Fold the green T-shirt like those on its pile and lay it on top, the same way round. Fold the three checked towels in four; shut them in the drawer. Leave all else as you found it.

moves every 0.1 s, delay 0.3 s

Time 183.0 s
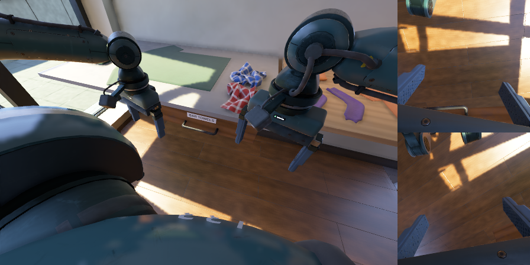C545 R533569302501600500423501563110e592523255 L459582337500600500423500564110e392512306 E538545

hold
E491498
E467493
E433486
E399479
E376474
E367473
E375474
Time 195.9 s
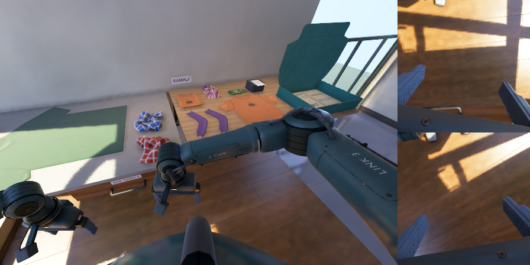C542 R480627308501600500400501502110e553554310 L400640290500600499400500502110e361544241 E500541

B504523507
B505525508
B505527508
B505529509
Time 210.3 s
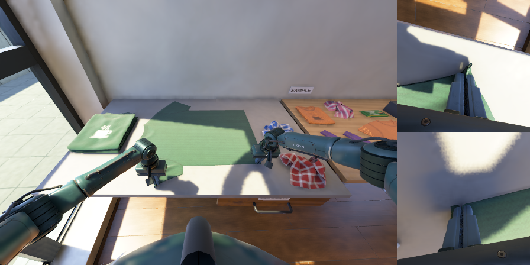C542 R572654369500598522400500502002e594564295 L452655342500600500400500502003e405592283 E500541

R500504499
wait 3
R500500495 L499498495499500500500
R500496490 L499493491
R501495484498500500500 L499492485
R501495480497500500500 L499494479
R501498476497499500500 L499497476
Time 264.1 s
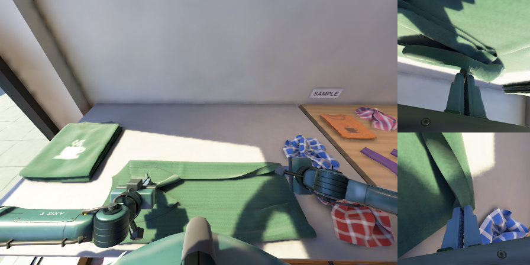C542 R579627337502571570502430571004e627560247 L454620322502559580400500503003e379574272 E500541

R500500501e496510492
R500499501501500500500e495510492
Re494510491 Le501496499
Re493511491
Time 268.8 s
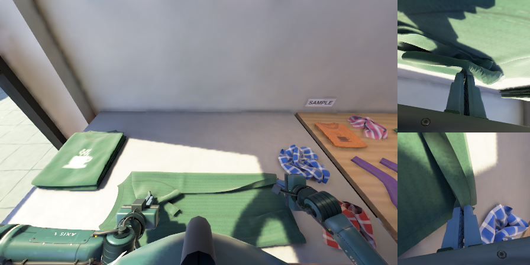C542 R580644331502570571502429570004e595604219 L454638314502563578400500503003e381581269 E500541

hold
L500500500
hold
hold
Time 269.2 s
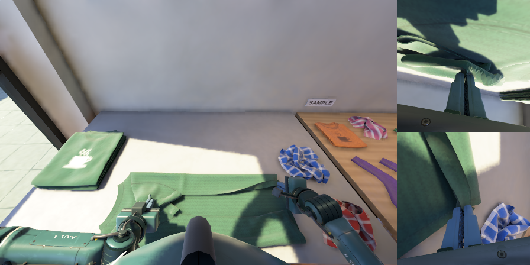C542 R580644330502571571502429571004e593605217 L455639312502564577400500503003e381582269 E500541

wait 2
L500500500499500500506
R500500499499500500514 L500500499498500500519
R500498499497500500500 L500500499498499500500
R500496498496500500519 L500500498497499500520
R500493495493500501500 L501498494494500500500
R500490491491500501504 L500495491490500500508
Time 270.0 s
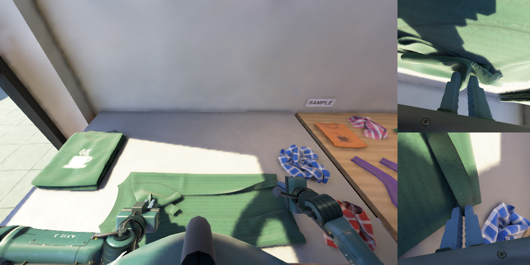C542 R580644329502571570502430571011e593605217 L455639312502565576400500503018e381581269 E500541

R500485490489500500500 L500491490487500499500
R500483491487500500500 L500488491486500499500
R500480494486500500500 L500484494486500500500
R500479497486500500503 L499481497486500500500
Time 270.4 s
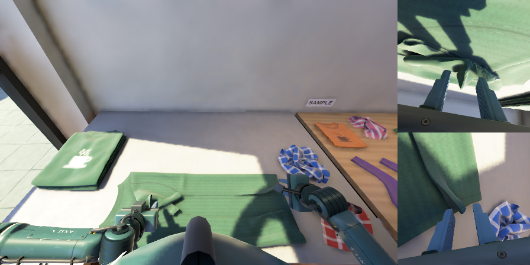C542 R580641327501578562502438578028e597604219 L454638309501573568400500502039e381580269 E500541

R501477500486500500500e507496534 L499478501486500500500
R500476501486500500500 L498476504486500500500e498480514
R500477503487500500500e509489536 L498476506488500500500e499480514
R501479505489500500500e513483534 L498477508489499500500
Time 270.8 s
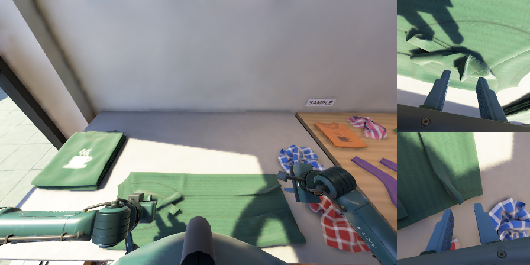C542 R580630325501590543502457590031e603601232 L454629308501587550400500502039e379573273 E500541

R501483505492501500500e511484526 L499482508492499500500
R500488504494501500503e508488519 L500487507494500499500
R500493502497500500500 L499493504
L499497501499500500500
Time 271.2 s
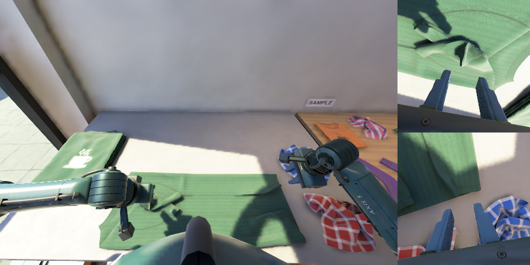C542 R580622326500596529502471596031e607595245 L453620310500593536400500502039e379566278 E500541

hold
hold
hold
hold
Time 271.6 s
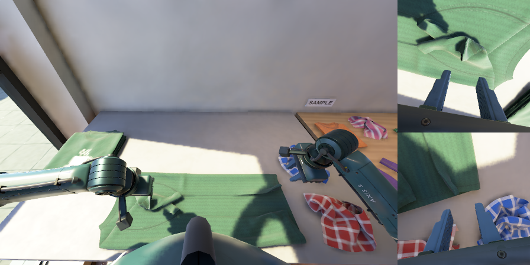C542 R580620327500597526502474597034e608593248 L453618311501594534400500502039e378564279 E500541

L502502507497500500500
L504503516493500500500
L506506525488500500500
L507509528486500500500
L507512527485500499500
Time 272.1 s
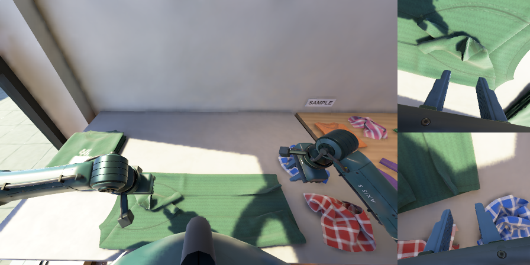C542 R580620327500597526502474596034e608593248 L454619313501595531400500502039e379565279 E500541

L506514524484500499500
L505517521484500500500
L505518516484500500500
L504519510485500500500
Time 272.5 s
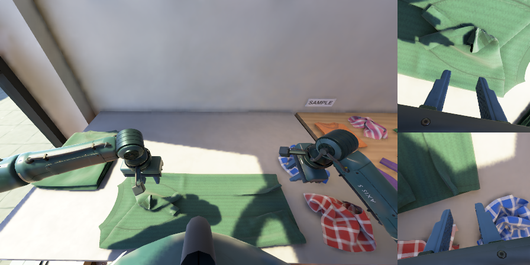C542 R580620327500597526502474596034e608593248 L456623324500599511400500502039e386566287 E500541

L503521506486500500500
L502526502489500500500
L502530500494500500500
L501531498498500500500
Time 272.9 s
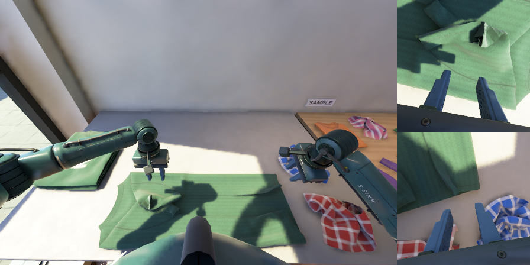C542 R580620327500597526502474596034e608593248 L459632331499599485400500502039e398570295 E500541

L501529496e505509498
L501518488
L500506478
L499499470
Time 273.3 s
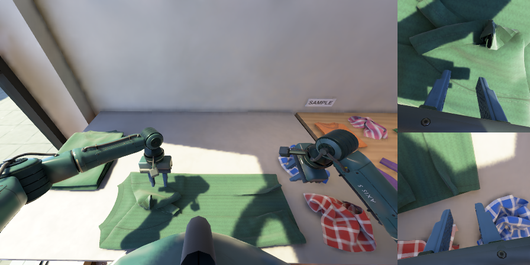C542 R580620327500597526502474596034e608593248 L459643330499598479400500502039e402574295 E500541

L499498465
L500498465
L499498467
L499499468
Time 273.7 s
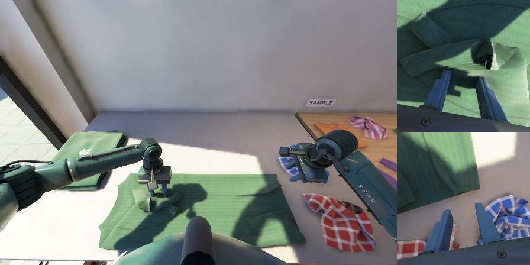C542 R580620327500597526502474596034e608593248 L459646318499598479400500503039e397576291 E500541

L500501468
L500502467e490500491
L500502466
L500501469500502500500
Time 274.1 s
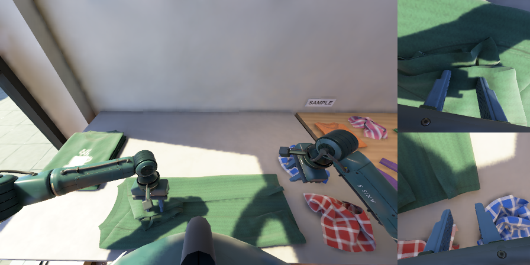C542 R580620327500597526502474596034e608593248 L458645306500598480400500502039e392576287 E500541

L500499473500504500500
L502491481502508500500
L504482487503512500500
L506475493503514500500
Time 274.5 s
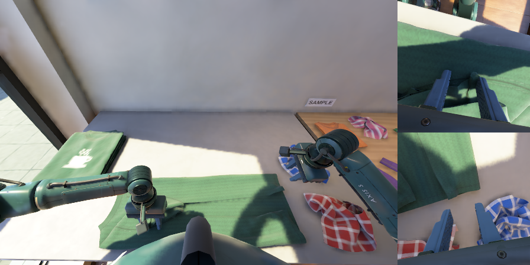C542 R580620327500597526502474596034e608593248 L458645292499598480400500505039e388577282 E500541

L506472495503512500500
L506475498502509500500
L505481499501507500500
L503490500
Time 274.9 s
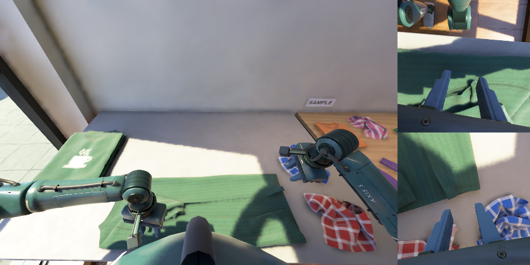C542 R580620327500597526502474596034e608593248 L460638288497599484402500521039e388575283 E500541

hold
hold
L496496505501503499500
L493491510502508498500
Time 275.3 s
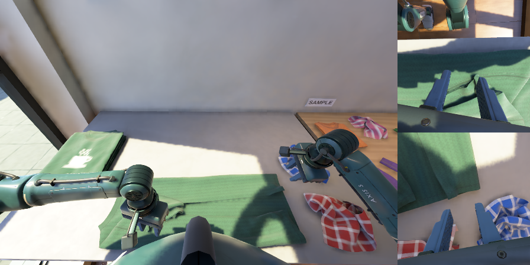C542 R580620327500597526502474596034e608593248 L461631287495599486404500528039e389573286 E500541

L488486516503513498500
L486483520504516497500
L484482523504518497500
L484484523504518497500
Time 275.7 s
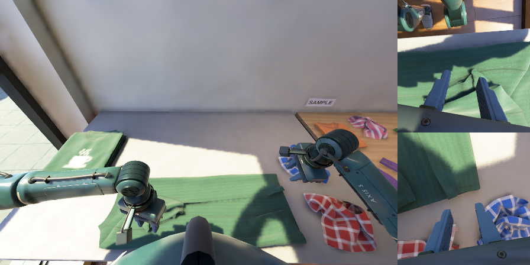C542 R580620327500597526502474596034e608593248 L459628291496599489408501538039e386570285 E500541

L485487523505518498500
L486490523505518498500e490484494
L486495523504518498500
L485498523502518498500
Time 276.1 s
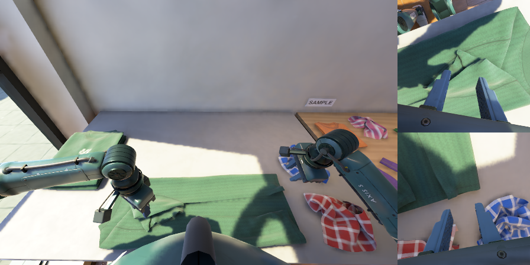C542 R580620327500597526502474596034e608593248 L452621301499600496421501561039e381563282 E500541

L486499523501519499500
L487499523501519500500
L487500523501519500500
L487500523500519500500
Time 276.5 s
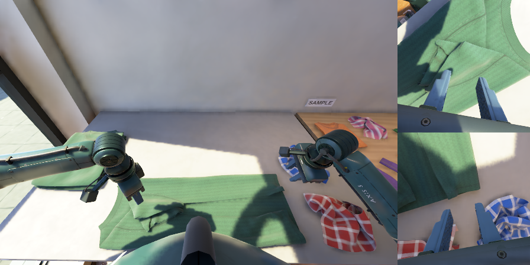C542 R580620327500597526502474596034e608593248 L447620309501600500437501578039e378559280 E500541

L487500523500519500500
L487500523500519500500
L488500522501519500500
L489500522501518500500
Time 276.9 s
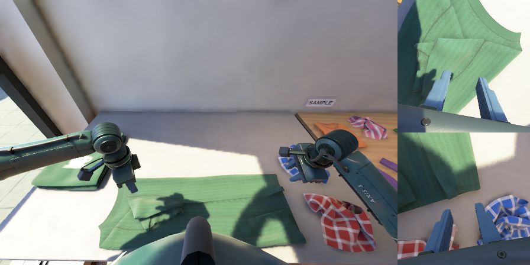C542 R580620327500597526502474596034e608593248 L441620321501600500464501593039e378557281 E500541

L490500521501517500500
L491500519500515500500
L493500514500511500500
L495500509500508500500
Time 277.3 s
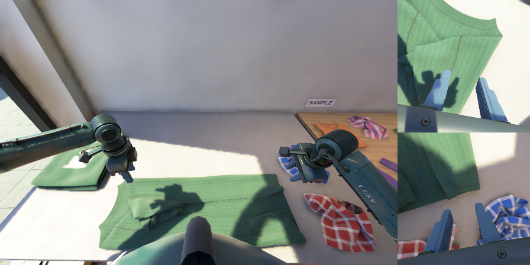C542 R580620327500597526502474596034e608593248 L437620329501600500487500599039e378557282 E500541

L498500505
hold
L500500500
hold
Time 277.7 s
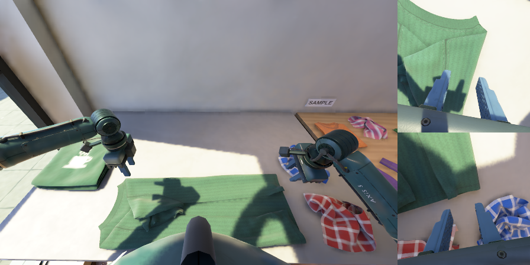C542 R580620327500597526502474596034e608593248 L435620334501600499502501600039e379556283 E500541

hold
hold
hold
L500500499
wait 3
L502501500500504500504
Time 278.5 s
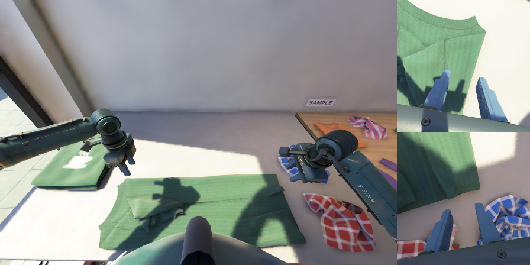C542 R580620327500597526502474596034e608593248 L435620334501600500502500600039e380556283 E500541

L505501500500508500512
L507501499500513500500
L509502499501517500508
L510503499501518500500e503497505
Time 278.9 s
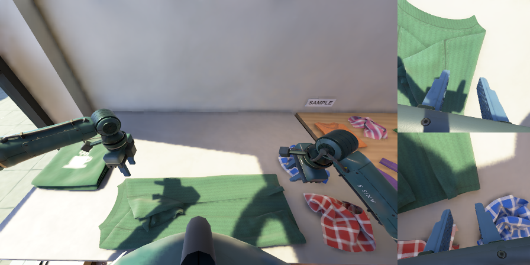C542 R580620327500597526502474596034e608593248 L435620334501600500506500600046e380556283 E500541

L510504499500518500508
L509505499500518500500
L509507499500519500507
L508507499500519500500
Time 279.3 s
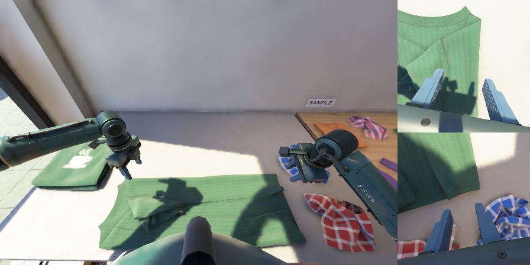C542 R580620327500597526502474597034e608593248 L439621334500600500532500595066e382556286 E500541

L508507499500518500508
L508508499500518500500
L508509499501519500508
L508510499501519500500
